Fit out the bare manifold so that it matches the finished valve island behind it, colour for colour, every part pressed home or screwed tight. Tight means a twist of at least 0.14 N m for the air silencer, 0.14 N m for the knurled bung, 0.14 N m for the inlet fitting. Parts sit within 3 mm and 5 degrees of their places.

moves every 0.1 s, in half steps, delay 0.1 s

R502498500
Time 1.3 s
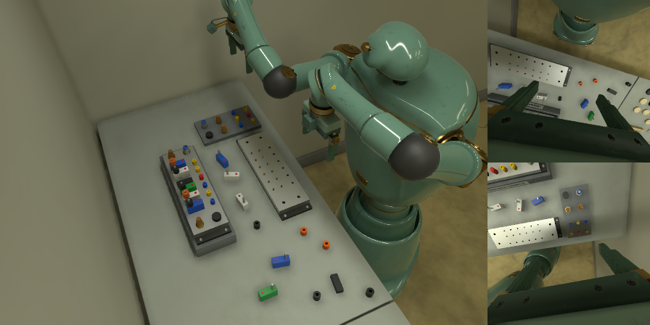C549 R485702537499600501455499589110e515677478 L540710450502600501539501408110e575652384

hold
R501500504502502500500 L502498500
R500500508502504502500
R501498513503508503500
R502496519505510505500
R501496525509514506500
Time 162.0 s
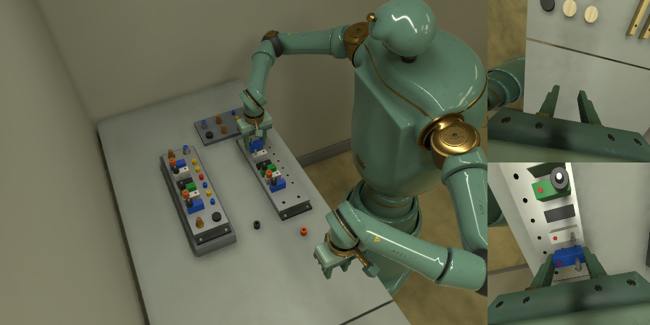C549 R495766499499600499408499460051e514708570 L546738366501600498406501467036e612695344

hold
hold
R500500500
R500502500
R500502500
R500502498
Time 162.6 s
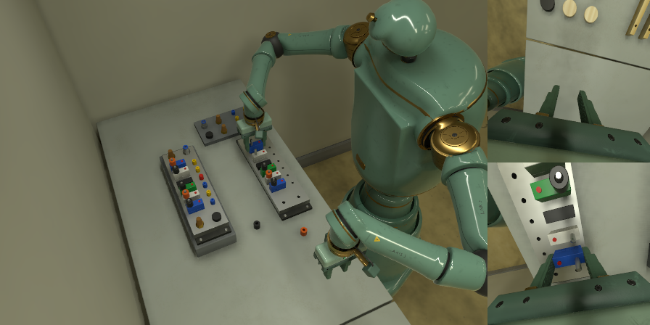C549 R495766499499600499408499460051e514708570 L546738366501600498406501467036e612695344

R500502498
R500504498
hold
R502502500
R502502500
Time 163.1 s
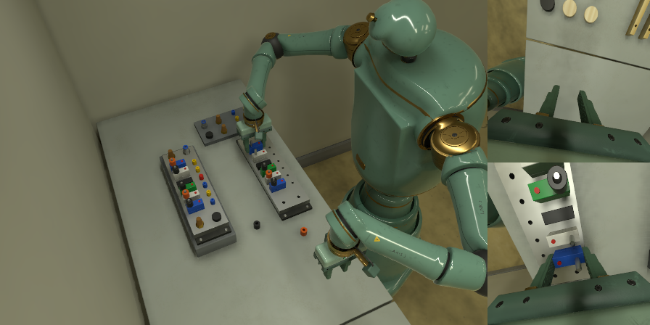C549 R495767499499600499408499460051e514708570 L546738366501600498406501467036e612695344

R502502500
R500502500
R500504500
R500506500
R500506500e504512500
R500506500
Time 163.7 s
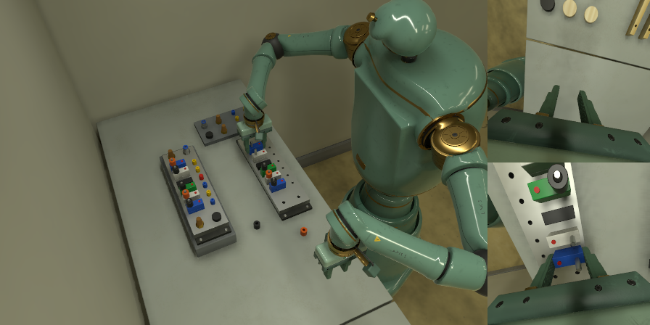C549 R495768499499600499408499460051e514709570 L546737366501600498406501467036e612695344

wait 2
R500506500
R500508500
R500510500
R500512500
R502512500
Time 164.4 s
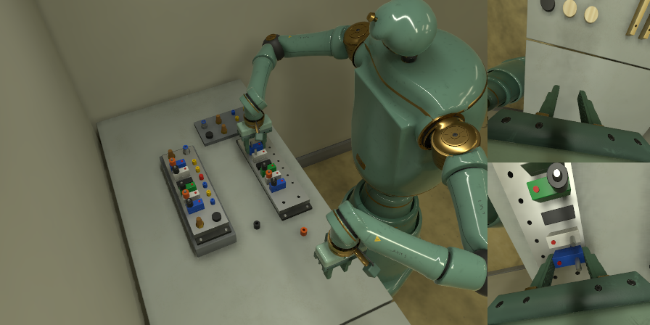C549 R495769499499600499408499460051e515710569 L547737366501600498406501467036e612695344

R502514500
R502516500
hold
R502512500
R502514500
hold
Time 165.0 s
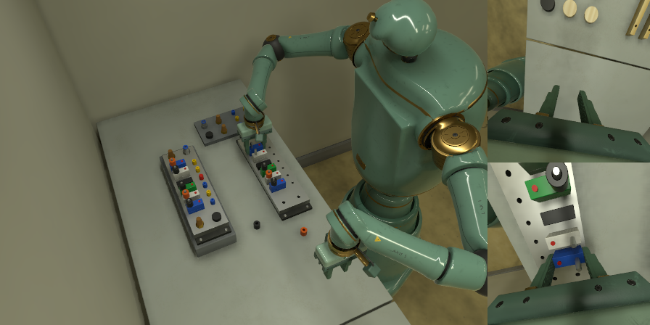C549 R495770499499600499408499460051e515711569 L547737366501600498406500467036e612695344

hold
R502510500
R502506500
R502504500
R502500500
R502498500
hold
R502496500
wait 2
R502496500500500500517
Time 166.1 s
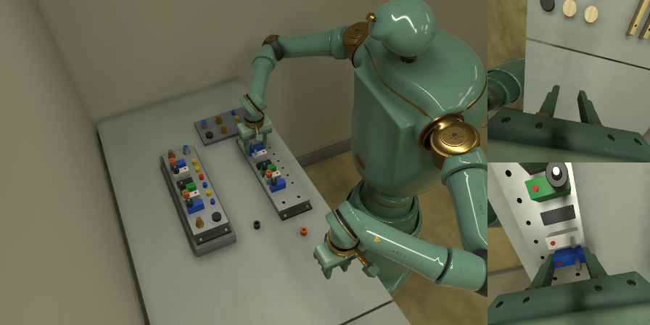C549 R495770499499600499408499460051e515711570 L546737366501600498406501467036e612695344

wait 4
R500500500
hold
hold
hold
R504500496
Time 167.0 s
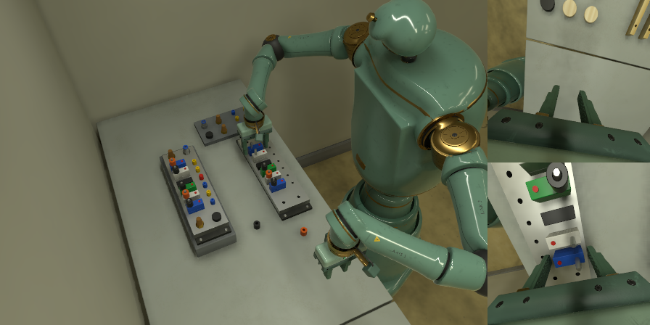C549 R495769499499600499408499460068e515710569 L546738366501600498406501467036e612695344

R506502490
R507502482
R509502476
R513502469
R518504463
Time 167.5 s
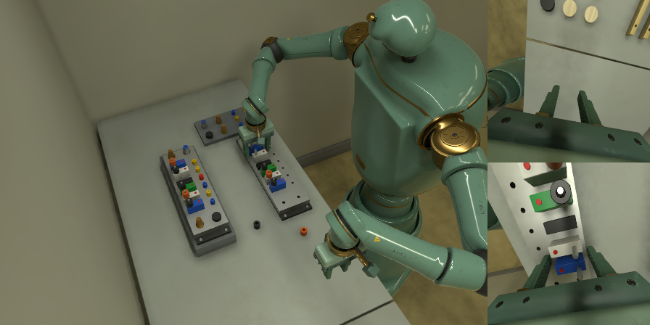C549 R497770494499600499408499461068e513711565 L546738366501600498406501467036e612695344

R520504459
R520506461
R515504467
R513504473
R509502478
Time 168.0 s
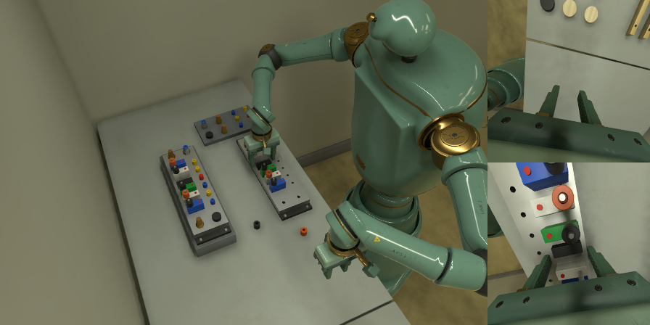C549 R501771484499600499408499461068e511713557 L546738366501600498406501467036e612695344

R507502486
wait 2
R502498500
hold
R500498500500500500460
R500500500500500500460
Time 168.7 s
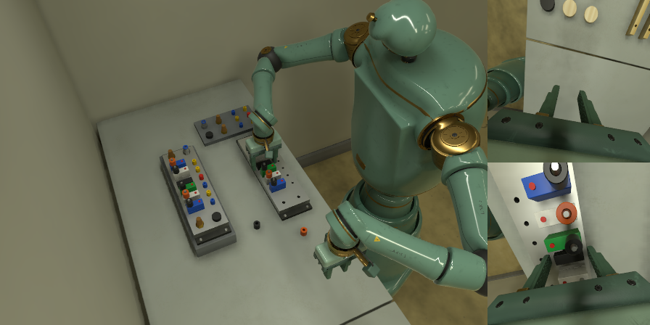C549 R502772482499600499408499461068e511713555 L546738366501600498406501467036e612695344

R500500500500500500460
R500500500500500500490
R500500500500500500490
R500500500500500500490
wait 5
R500498500
hold
hold
R500496500
hold
hold
R500496500500500500515
R500496500500500500513
hold
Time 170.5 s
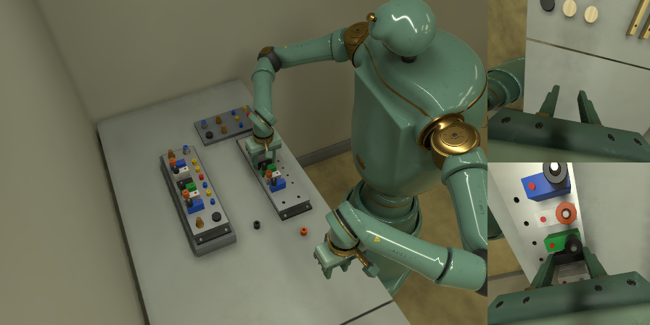C549 R502771482499600499408499461053e511713555 L546737366501600498406501467036e612695344

hold
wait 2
R502492500
R502484500
R502472500
R502462500
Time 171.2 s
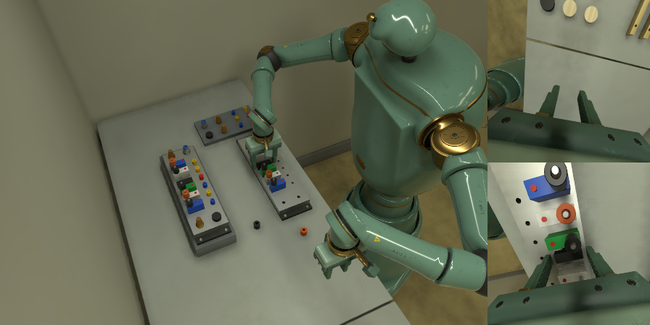C549 R502769482499600499408499461064e510711555 L546738366501600498406501467036e612695344

R500448502
R498438498
R497436474
R496442446
R493462422
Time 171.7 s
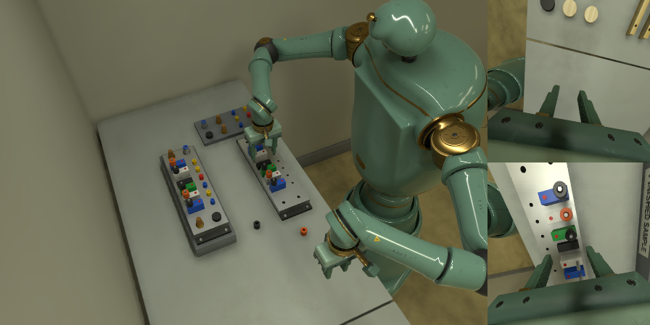C549 R502755479499600499408499461064e506701550 L546737366501600498406501467036e612695344

R490484407
R488498401
R486502401e506512402
R488504399
R488504399
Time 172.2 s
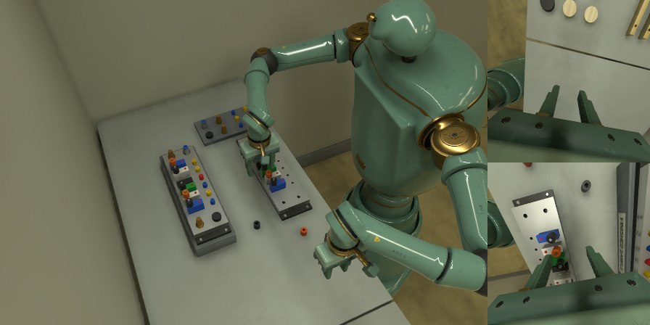C549 R498752455500600500408500461064e506700524 L546737366501600498406501467036e612695344

R488504399
R490510402
R492526410
R493544426
R494560456
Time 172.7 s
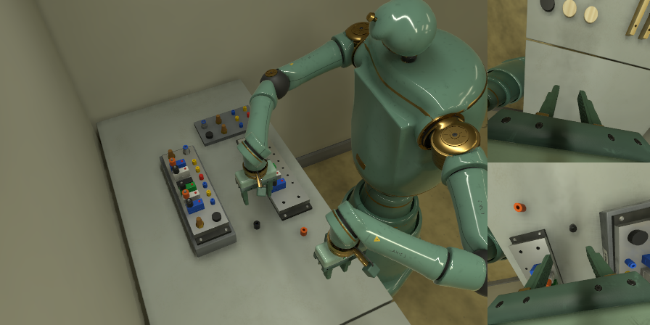C549 R496756430500600500408500461064e516702498 L546738366501600498406501467036e612695344

R497566482
R498558496
R498544498
R500530498
R500520500
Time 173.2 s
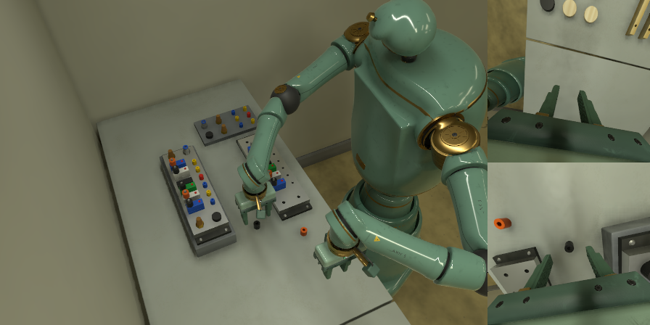C549 R495769425500600499408499460064e520708494 L546738366501600498406501467036e612695344

R500510500
hold
hold
hold
R500504502500500500473
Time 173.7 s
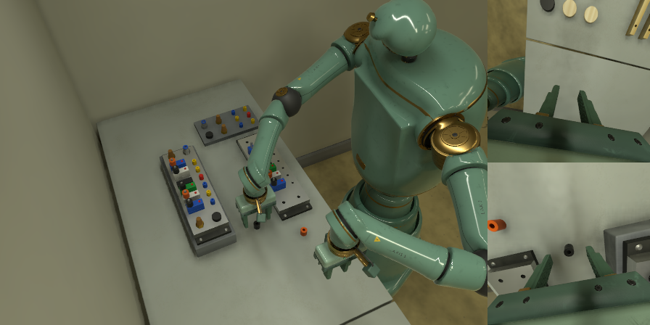C549 R495772425499600499408499461064e521709493 L546738366501600498406501467036e612695344

R500510502
R500516502
R500518502
R500520502
R500518500
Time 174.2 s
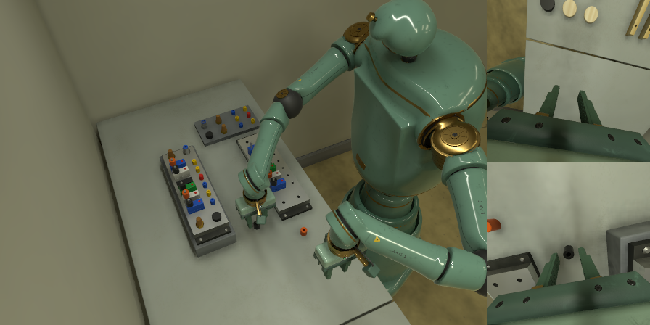C549 R495776426499600499408499460037e522711493 L546738366501600498406501467036e612695344

R502516500
R500514500
R500508502
hold
hold
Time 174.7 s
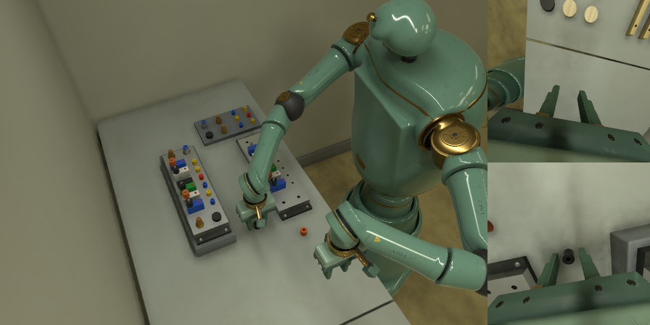C549 R495779426499600499408499460037e523712492 L546738366501600498406501467036e612695344

hold
hold
R500500500500500500463
hold
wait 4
R500492500
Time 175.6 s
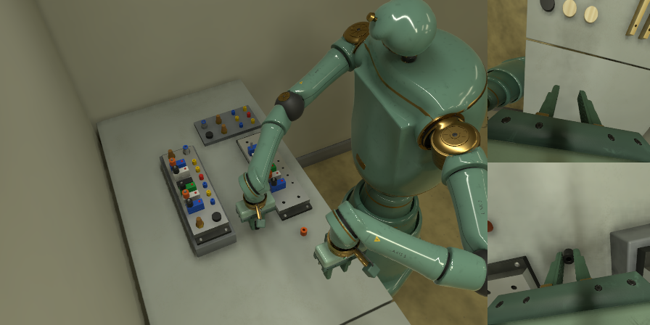C549 R495779425499600499408499460019e523712492 L546738366501600498406501467036e612695344

R500484500
R502476502
R502468502
R502454502
R500442500
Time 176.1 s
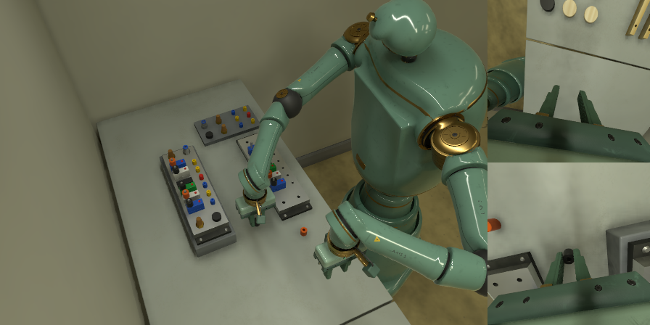C549 R495772426499600499408499460019e521710494 L546738366501600498406501467036e612695344

R500432500500500500500
R502426504
R503424524e469460533
R500430548
R499452574
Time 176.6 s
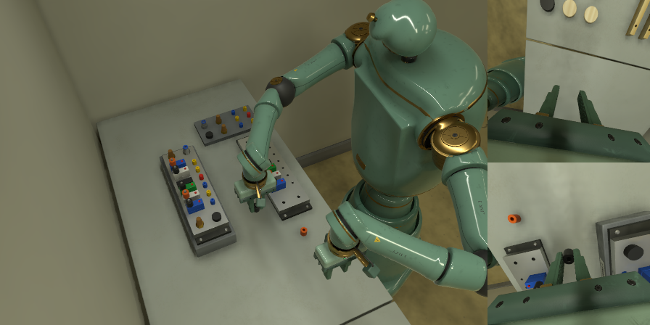C549 R495754430498600499408498460019e514701501 L546738366501600498406501467036e612695344

R500476592
R502494604
R502500606
R502502606
R502502606
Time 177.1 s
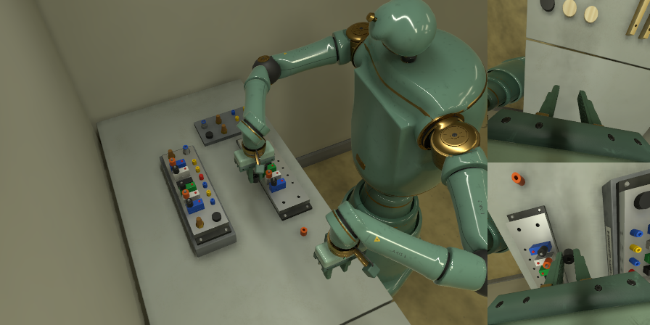C549 R495750453498600498408498460019e506700523 L546738366501600498406501467036e612695344

R502504606
R502504602
R502502592
R503502582
R503504572
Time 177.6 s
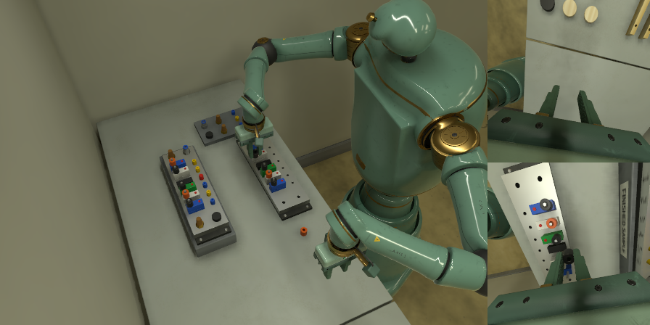C549 R495751480499600498408498460019e507700553 L546738366501600498406501467036e612695344

R501508562
R502514544e514516539
R501518524
R502516510
R500512504
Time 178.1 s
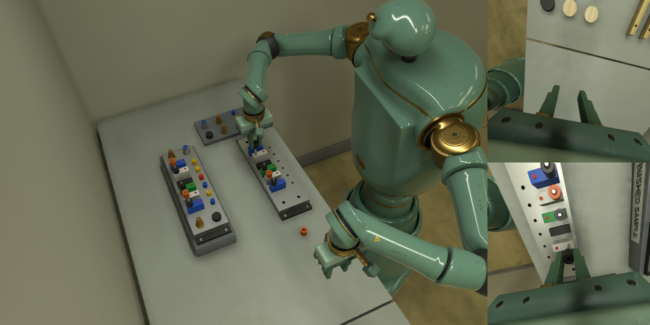C549 R495754490499600499408499460019e510703562 L546738366501600498406501467036e612695344

hold
hold
hold
R502500498
hold
R500502498
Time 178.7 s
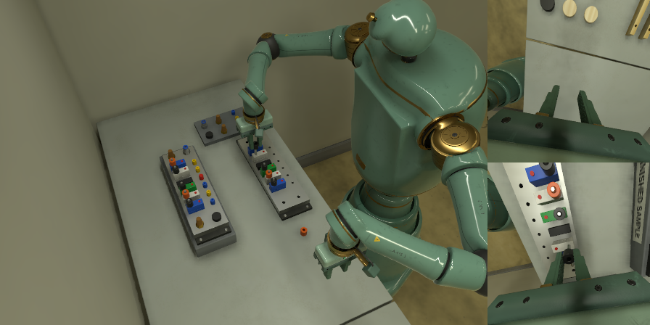C549 R495755490499600499408499460019e510704562 L546738366501600498406501467036e612695344

R500502498
hold
R502502498
hold
R502504500
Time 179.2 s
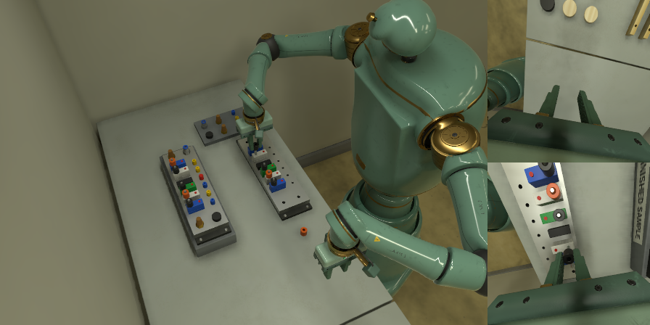C549 R495756489499600499408499460019e510704561 L546738366501600498406501467036e612695344

R502504500
R500506500
R500504500
R500504500
hold
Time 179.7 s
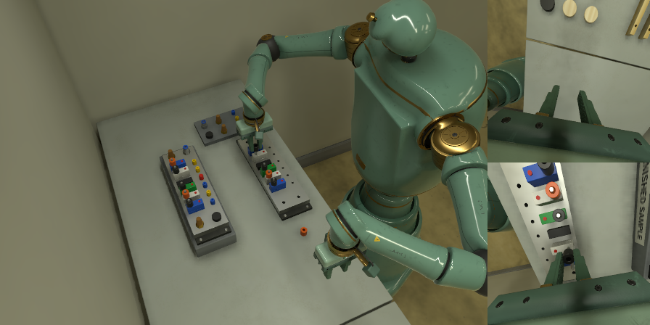C549 R495757489499600499408499460019e510705561 L546738366501600498406501467036e612695344

hold
hold
R500502500
R502506500
R502510500
R500512500
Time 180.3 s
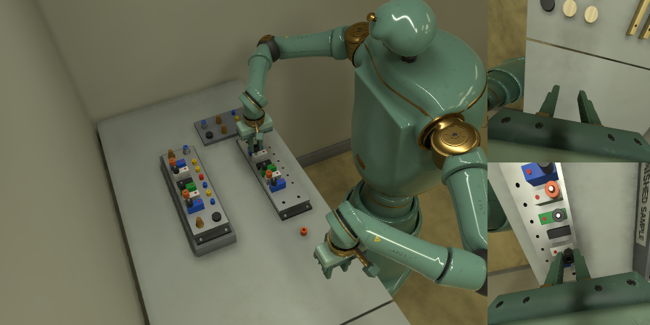C549 R495759489499600499408499460019e510706561 L546738366501600498406501467036e612695344

R500514500
R502512500
R500510498
R500508498
R500506498
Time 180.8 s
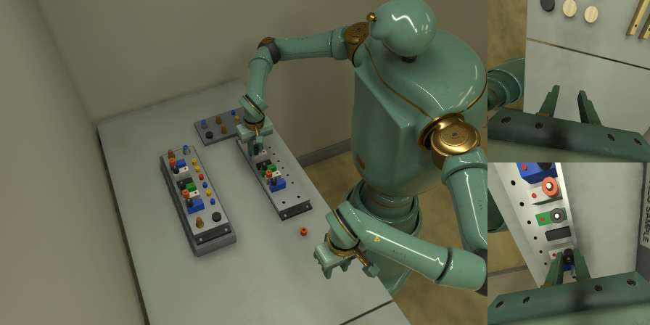C549 R495762489499600499408499460019e511708561 L546737366501600498406501467036e612695344

R500506498
R502506500
R502506500
R500506500
R500506500
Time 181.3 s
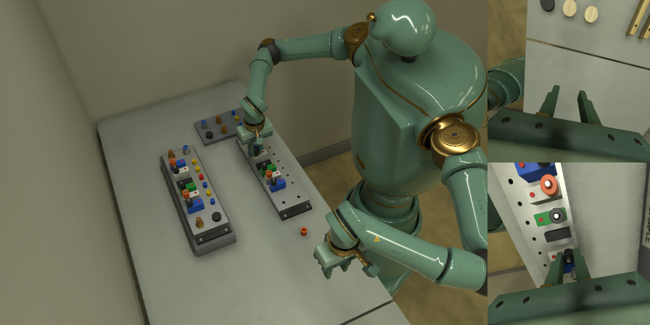C549 R495763489499600499408499460019e511709561 L546737366501600498406501467036e612695344

R500508500
R500510500
hold
R500512500
R500510500
R500506500
R500504500
R500500500
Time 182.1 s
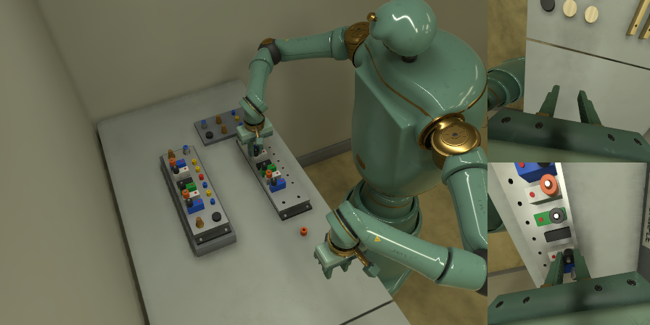C549 R495763489499600499408499460019e511709561 L546738366501600498406501467036e612695344

hold
hold
R500500500500500500517
hold
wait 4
R500492500
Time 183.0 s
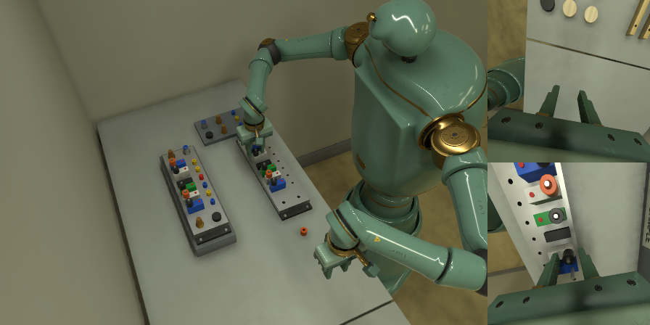C549 R495764489499600499408499460036e511709561 L546737366501600498406501467036e612695344

R502484500
R502472500
R502462498
R509454482
R520456463
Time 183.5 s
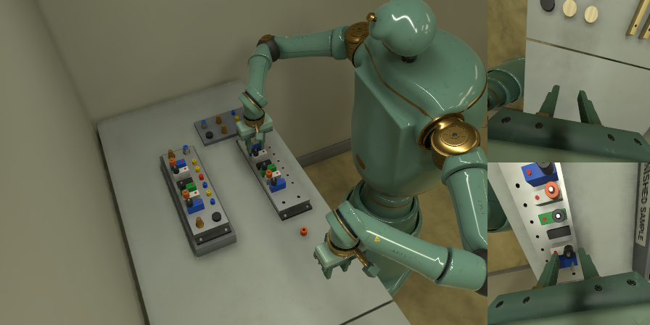C549 R496756488499600499408499460036e509704560 L546737366501600498406501467036e612695344

R532468441
R541482426
R548492414
R548496410e490500411
R548502406
